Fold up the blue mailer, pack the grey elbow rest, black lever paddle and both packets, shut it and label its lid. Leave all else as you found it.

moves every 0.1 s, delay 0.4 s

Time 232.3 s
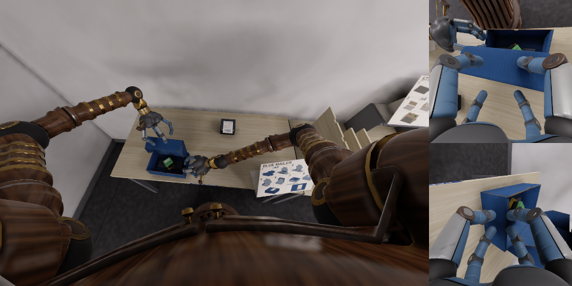C560 R456732335423562510465445576037t500473679i528503679m502529680r473500679e598631334 L419690369530588463425498434099t500559679i560500679m500440679r440500679e356592306

Rm492494498 L496516474504500499500e487507478
L496517475508500499500t500501500e483505471
Ri495492499m492493497 L496517475512500498500
L497517475514500498500
Ri496491498 L497517476516500498500r501501500
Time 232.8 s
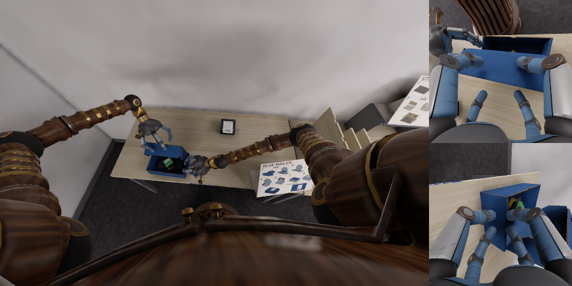C560 R456732335422562510465445576036t500473679i528502679m501529679r473500679e598631335 L418696359530588464424499435099t500559679i560500679m500440679r440500679e352595300

L497517478517500497500
Rm492493497 L497519480516500497500t500500499e488514451
Ri496491499m492493497 L498523479515500497500r503506500e492516452
L499527478514500497500r505511500e497521452
Ri496490499 L499530476512500497500t500499500i498500500m500503500r504514501e501523453
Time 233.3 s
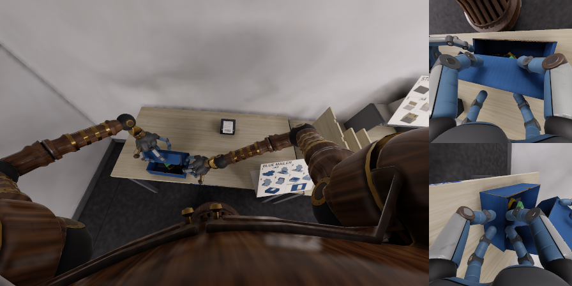C560 R456732336422562510465445576036t500473679i527501679m501528679r473500679e597631335 L416706347533594491425520437100t500560679i560500679m500440679r438495679e340600273

L500526480507500498500t500494500i492500499m503512499r511513500
Rm490495498 Lt500493499i490500498m505518498r513511499
Ri496495498 Lt500493499i491500498m507521498r514511499
Ri496496499m489495499 L502512493t500495499i493500499m507522498r515511499
Ri497497499m488496499 Lt500496499i495500499m507523498r516511499
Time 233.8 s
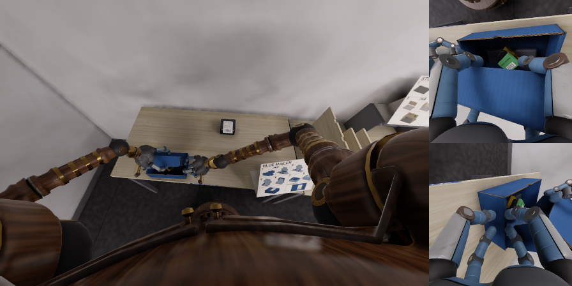C560 R456732336423563510465444575033t500473679i527497679m502526678r473500679e597631336 L415715340537591520426542447108t500559678i558500679m493431678r432489678e337608246

Ri497498499 Lt500498500i498500500m507520499r513511500
Rm487497499 Lt500501500i501500500m507517499r510511500
Ri497499498 L502514487t500503501i504499501m507515500r508511501
L503517478494501502500t500504501i505499501m507514500r506511501
Ri497500499m486498500 L502520471t500502501r508511501
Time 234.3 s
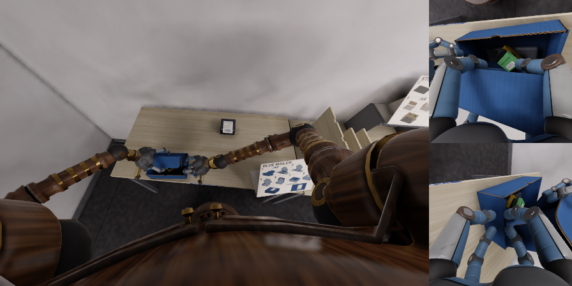C560 R455732336423563510465444575033t500473679i527497679m502526678r473500679e597631335 L414715340538590521427543447102t500553677i550501677m493432678r433489677e337609245

L502522469491502502500t500497499i497500499m511522499r515512500
Ri499501500m485500500 L501524471489502503500t500493499i490500498m513530498r521512499
Ri501502501m484501501 L501528472487503503500t500493499m515533498
Rm483502501 L501531472t500495499r523514499
Ri501502501m481504501 L501534472487504503500
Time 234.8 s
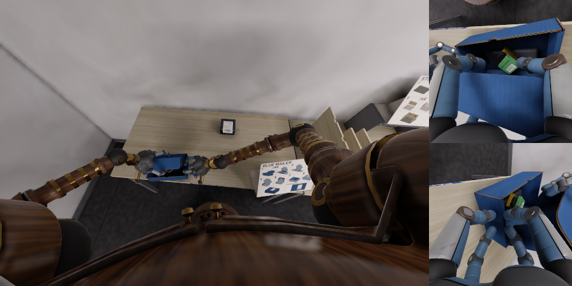C560 R455732335423563510464444575031t500473679i525497677m502524677r473500679e597631335 L414716335538590523427544447113t500557678i554500678m486425677r429488677e337609240

Rt500499501i501501501m481505502 L502535474t500500499i501500500m519536500r521516501
R500500500500500500500m480506502 L500500500500500500500t500502501i503500501m520536501r519518502
Ri501500500m479506502 L500499501
Rm478507502 Li502500500m516529499r515511499
Rm480506501 Lt500499500m514526498r513509499
